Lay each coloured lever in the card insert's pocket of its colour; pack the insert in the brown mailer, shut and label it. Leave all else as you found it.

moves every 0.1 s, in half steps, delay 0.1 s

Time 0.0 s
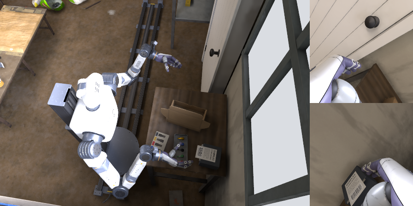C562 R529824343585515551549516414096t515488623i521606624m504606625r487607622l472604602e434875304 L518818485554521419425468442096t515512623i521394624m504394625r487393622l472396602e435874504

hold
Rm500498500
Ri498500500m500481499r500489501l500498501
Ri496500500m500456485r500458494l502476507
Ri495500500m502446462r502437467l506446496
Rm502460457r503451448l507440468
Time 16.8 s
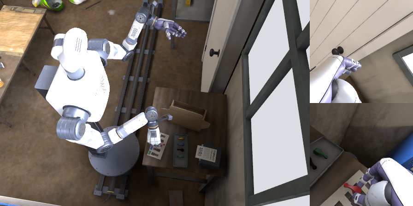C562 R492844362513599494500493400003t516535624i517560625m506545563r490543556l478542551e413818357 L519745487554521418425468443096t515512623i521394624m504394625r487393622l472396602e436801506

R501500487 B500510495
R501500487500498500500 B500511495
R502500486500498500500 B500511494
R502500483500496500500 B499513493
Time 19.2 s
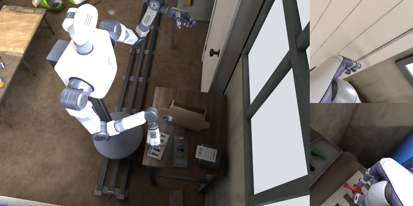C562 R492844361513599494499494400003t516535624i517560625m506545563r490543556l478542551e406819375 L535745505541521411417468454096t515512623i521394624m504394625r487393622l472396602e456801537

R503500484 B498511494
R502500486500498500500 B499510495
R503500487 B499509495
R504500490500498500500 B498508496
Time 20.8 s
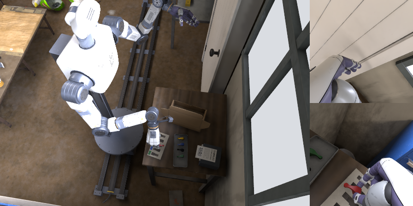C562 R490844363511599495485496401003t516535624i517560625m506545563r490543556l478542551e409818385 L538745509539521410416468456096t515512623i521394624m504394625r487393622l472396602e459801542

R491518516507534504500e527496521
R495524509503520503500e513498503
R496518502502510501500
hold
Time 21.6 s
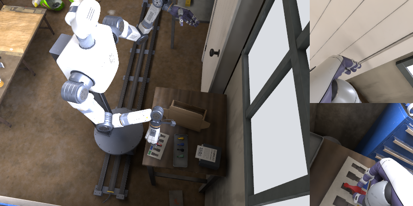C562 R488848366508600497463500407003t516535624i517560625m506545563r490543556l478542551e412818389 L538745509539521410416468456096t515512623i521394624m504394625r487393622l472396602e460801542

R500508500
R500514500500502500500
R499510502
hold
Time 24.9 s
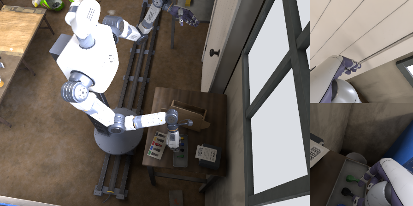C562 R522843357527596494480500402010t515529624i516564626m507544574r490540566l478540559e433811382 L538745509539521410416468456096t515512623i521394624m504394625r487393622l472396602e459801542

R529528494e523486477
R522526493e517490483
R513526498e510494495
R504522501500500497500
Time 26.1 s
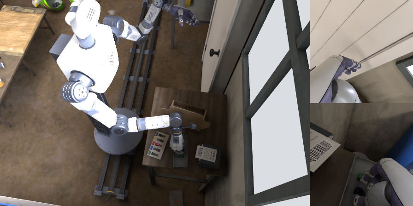C562 R528851356528596494480500402005t515532625i515561626m507544574r490540566l478540559e436809379 L538745509539521410416468456096t515512623i521394624m504394625r487393622l472396602e459801542

Rt500504498i501495498m500500499r500500499
Rt501508497i501491497m500500497r500500497l501500498
Rt502512496i502488496
Rm500500497r500500497l501500497
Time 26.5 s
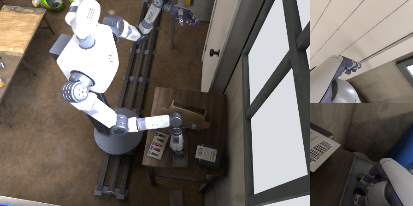C562 R528851356528596494480500402003t515533624i516559625m507544573r490540564l479540558e436809379 L538745509539521410416468456096t515512623i521394624m504394625r487393622l472396602e460801542

Rm500500497r500500497
Rm500500497r500500497l500500498
Rm500500497r500500497l500500498
R500496500
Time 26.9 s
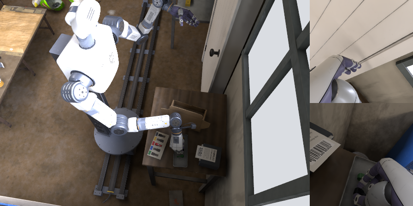C562 R528851356528596494480500402003t515533624i516559625m507544569r490540561l479540555e436809379 L538745509539521410416468456096t515512623i521394624m504394625r487393622l472396602e460801542

R499478502499498502500m500500497r500501497l500501498
R496460502497492500500
R489462506492474501500m500500497l500501498
R481474513486456501500m500500497r499501498l500501498e448518462
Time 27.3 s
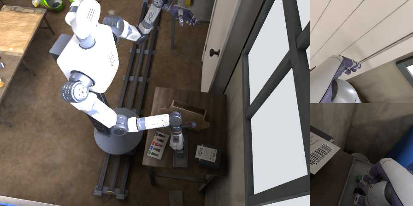C562 R527846356528596494484498401003t515533624i516559625m507544566r491541558l479541553e434810378 L538745509539521410416468456096t515512623i521394624m504394625r487393622l472396602e459801542

R473484519480442501500e431516439
R470490522477434501500e423512430
R469494523476428503500m500501499r500502499e422506429
R469494523478428504500e424496426
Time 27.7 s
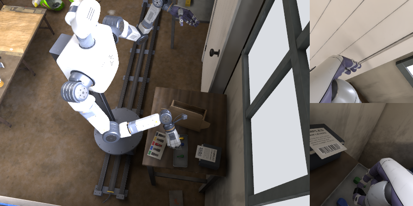C562 R522843360529595492527483405003t515534624i516559625m507544563r490542556l478542551e419812364 L538745509539521410416468456096t515512623i521394624m504394625r487393622l472396602e459801542

R470494522480428504500e434484421
R470496522482428505500e441474416
R472496520482428508500e450464414
R472496520482426508500e460452415
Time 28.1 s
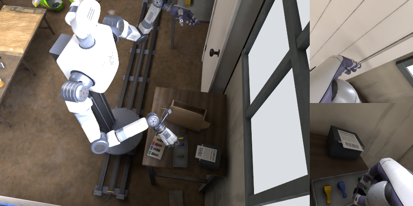C562 R515842365530595493571473435004t515534624i516559625m507545563r490543556l478542551e406807347 L538745509539521410416468456096t515512623i521394624m504394625r487393622l472396602e460801542

R474498520484426510500e473442415
R474500520484428512500
R476500519487428515500
R476500519490426515500
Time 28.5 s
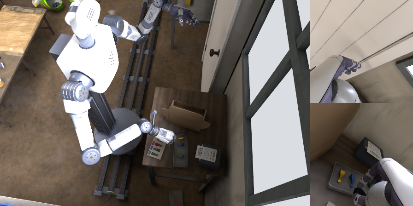C562 R509842370525597495596475484004t515534624i516559625m507545563r490543556l478542551e403795331 L538745509539521410416468456096t515512623i521394624m504394625r487393622l472396602e459801542

R476500519494426516500
R476502519495426517500
R478502516498430517500
R480504514501432517500
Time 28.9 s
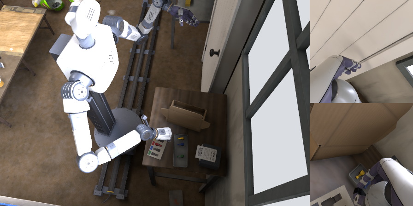C562 R503842375514599500592487537004t515534624i516559625m507545563r490543556l478542551e408779319 L538745509539521410416468456096t515512623i521394624m504394625r487393622l472396602e459801542

R482504514503434518500
R485504514504438520500
R484504515504438520500
R483504520506436521500
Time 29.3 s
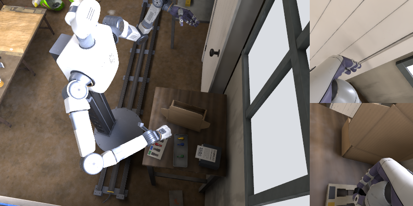C562 R498844378500600505567497575004t515534624i516559625m507545563r490543556l478542551e419769316 L538745509539521410416468456096t515512623i521394624m504394625r487393622l472396602e459801542

R484510518504444517500
R491522513504464511500
R496524505502482504500
R499512502
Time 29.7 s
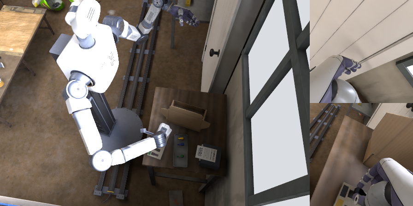C562 R494847381488599505538500592004t515534624i516559625m507545563r490543556l478542551e426772321 L538745509539521410416468456096t515512623i521394624m504394625r487393622l472396602e459801542

R500502500500498500500
hold
hold
R498502499500500503500
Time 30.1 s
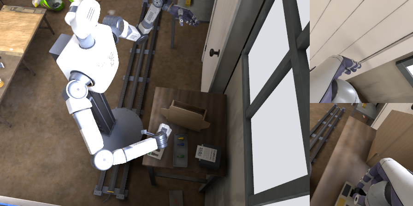C562 R494848381488599505537500593004t515534624i516559625m507545563r490543556l478542551e426773321 L538745509539521410416468456096t515512623i521394624m504394625r487393622l472396602e459801542

R497504497
R497506497
R498506499
R500508500
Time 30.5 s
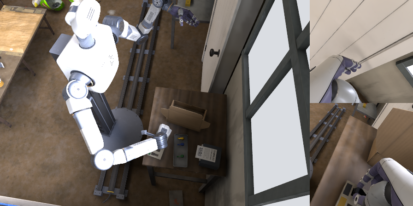C562 R494849380486599505537500593004t515534624i516559625m507545563r490543556l478542551e426773321 L538745509539521410416468456096t515512623i521394624m504394625r487393622l472396602e459801542

R500510500
hold
R500502500
hold
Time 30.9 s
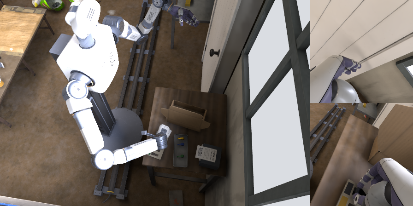C562 R494850381486599505537500593004t515534624i516559625m507545563r490543556l478542551e426774322 L538745509539521410416468456096t515512623i521394624m504394625r487393622l472396602e459801542

hold
Rt501506499i501495499
Rt500499500i500499500
Rt500498500i500502500
Rt500496500i499504500
hold
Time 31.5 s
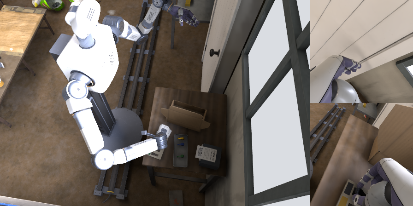C562 R494850381486599505537500593007t515531624i516561626m507545563r490543556l478542551e426774322 L538745509539521410416468456096t515512623i521394624m504394625r487393622l472396602e459801542

Rt500499500m500500502r500499501l500499501
Ri500502500m500501504r500499502l500499504
Rt500499500m499499505r500498506l500499503
Rm499498507r500499504l501499506
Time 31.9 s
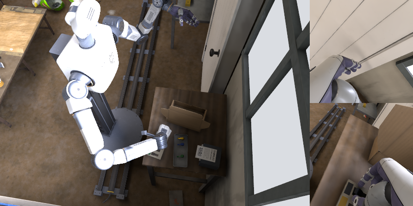C562 R494850381486599505537500593010t515530624i515564626m507546565r490542557l478540553e426774322 L538745509539521410416468456096t515512623i521394624m504394625r487393622l472396602e459801542

Rm499499504r500499507l501499504
Rm500501503l501499504
Rm500500502r500499503
R501488498m500500502r500500501
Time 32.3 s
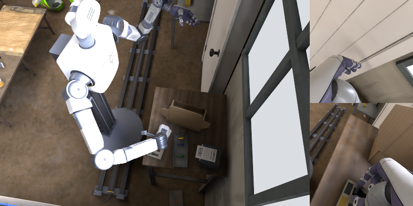C562 R494850380486599505537500593011t515529624i515565626m506545571r490540565l479539559e426774322 L538745509539521410416468456096t515512623i521394624m504394625r487393622l472396602e459801542

R503468500m500500502r500500501
R521458497498496490500m500500502
R552464492494488476500
R577474488491484465500e527492508
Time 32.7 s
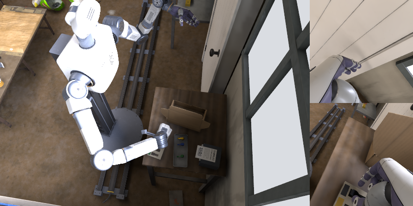C562 R497844380491600504535499594011t515529624i515565626m506544573r490540566l479539559e427771321 L538745509539521410416468456096t515512623i521394624m504394625r487393622l472396602e459801542

R590482486490482460500e532496512
R592494483489480458500
R592504483487480457500
R580512485490484462500
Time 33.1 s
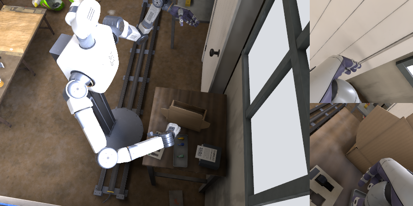C562 R517841376520598497521499598011t515529624i515565626m506544574r490540566l479539559e434772325 L538745509539521410416468456096t515512623i521394624m504394625r487393622l472396602e460801542

R563512489492488469500
R541508493494492479500
R517502496
hold
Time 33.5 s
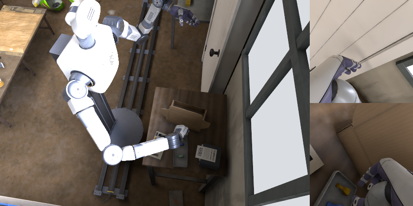C562 R529843374538592495513500599011t515529624i515565626m506544574r490540566l479539559e437775328 L538745509539521410416468456096t515512623i521394624m504394625r487393622l472396602e460801542

R500500500
hold
hold
R497520500
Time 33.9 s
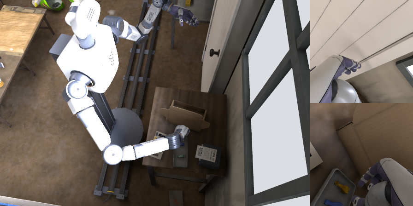C562 R530843374539592495513500599011t515529624i515565626m506544574r490540566l479539559e437775328 L538745509539521410416468456096t515512623i521394624m504394625r487393622l472396602e460801542

R496538499
R496544499
R498532499501502498500
R497520500
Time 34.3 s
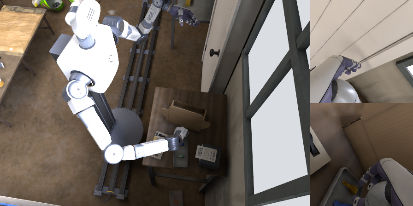C562 R529851374539592495513500599011t515529624i515565626m506544574r490540566l479539559e436779331 L538745509539521410416468456096t515512623i521394624m504394625r487393622l472396602e460801542

R500506500e503496500
hold
hold
Rt500505500i501493500
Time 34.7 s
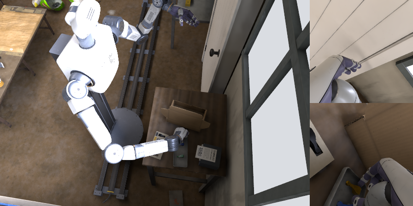C562 R529851374539592495514500599011t515529624i515565626m506544574r490540566l479539559e437779331 L538745509539521410416468456096t515512623i521394624m504394625r487393622l472396602e459801542

hold
Ri501493499
Rt500499500i500497499
Rt500504499i500494498r500500499
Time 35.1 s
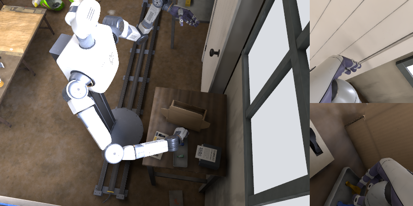C562 R529851374539592495514500599005t515531625i516559626m506544574r490540566l479539559e437779331 L538745509539521410416468456096t515512623i521394624m504394625r487393622l472396602e459801542

Rt501510497i501491497m500500497r500500497l500500498
Rt501513496i502489496
Rm500500497r500500497l501500497
Rm500500497r500500497
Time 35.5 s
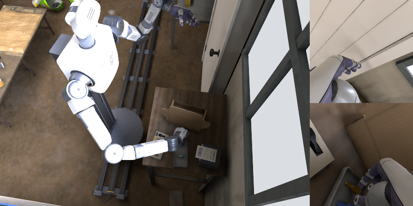C562 R529851374539592495514500599003t515533624i516558625m506544571r490540563l479539557e437779331 L538745509539521410416468456096t515512623i521394624m504394625r487393622l472396602e459801542

Rm500500497r500500497l501501497
Rm500500497r500500497
R500496500
R497478500m500500497r500501497l500500498
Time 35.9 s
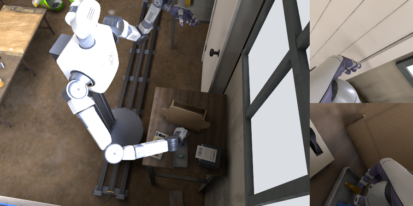C562 R529851374539592495514500599003t515533624i516558625m506544567r490540560l479540554e437779330 L538745509539521410416468456096t515512623i521394624m504394625r487393622l472396602e459801542

R490460499
R463458497502508504500
R433468495502514510500m500500497r499501498l500501499
R410480490502520513500
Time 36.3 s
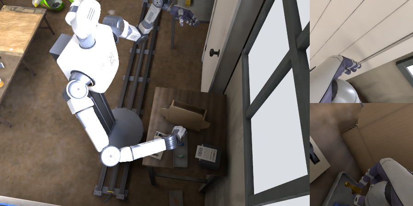C562 R521844373536593493519500598003t515533624i516558625m506544565r490541557l479540552e431774324 L538745509539521410416468456096t515512623i521394624m504394625r487393622l472396602e459801542

R397492490504522514500
R397506490505522515500m500501499r500502499l500501499e428474461
R410514493505520512500
R441524494503512508500
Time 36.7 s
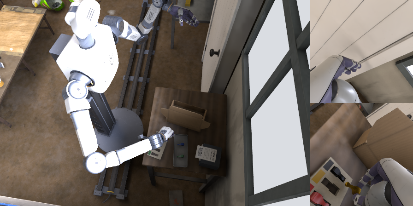C562 R500844371526596491534500594004t515533624i516558625m507545562r490543556l478542551e416769315 L538744509539521410416468456096t515512623i521394624m504394625r487393622l472396602e459801542

R473532498502506504500
R493522499
R499510502
hold
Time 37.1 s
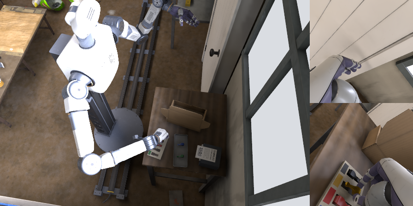C562 R497848371524597491537499593004t515533624i516558625m507545562r490543556l478542551e413770315 L538745509539521410416468456096t515512623i521394624m504394625r487393622l472396602e459801542

hold
R500500500500500503500
R503502500
R503508500500502503500
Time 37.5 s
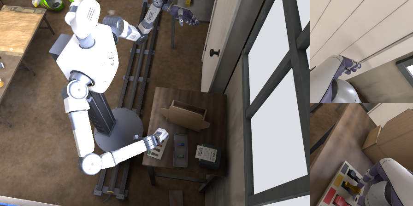C562 R497849371522597491537500593004t515533624i516558625m507545562r490543556l478542551e414770315 L538745509539521410416468456096t515512623i521394624m504394625r487393622l472396602e459801542

R502514501
R500512500500500500500
hold
hold
